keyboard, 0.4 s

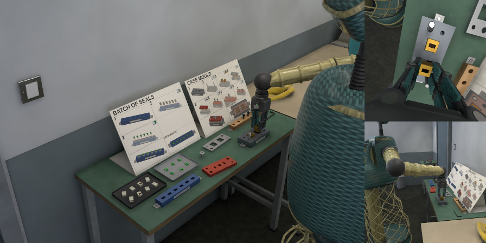R 379 984 1667, 0 100 0, -72 0 70, 28. Base. Camera 1058, 0 50 86, 100 0 0

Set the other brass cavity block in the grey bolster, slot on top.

> a2 s1 x28
